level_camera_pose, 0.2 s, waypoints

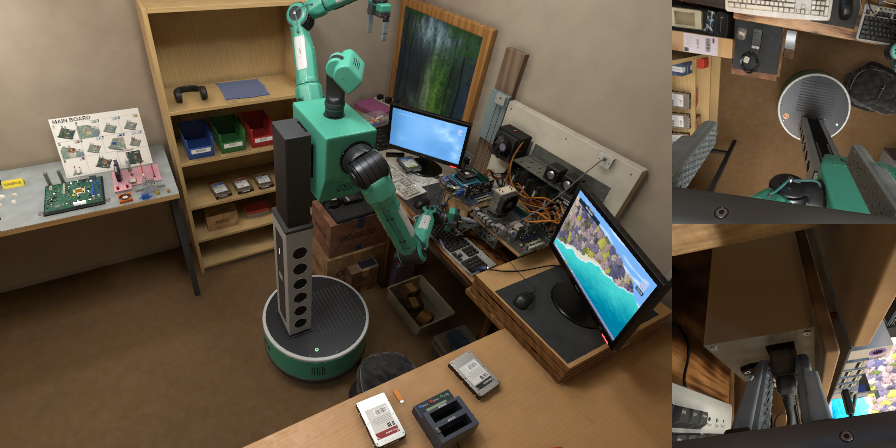R 690 1180 1466, 97 0 -25, 0 -100 0, 20. L 195 483 1867, 0 100 0, 43 0 -90, 110. Base. Camera 2068, 3 64 77, 100 -5 0
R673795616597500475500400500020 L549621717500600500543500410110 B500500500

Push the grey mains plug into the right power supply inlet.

R672795616597500477500400500000
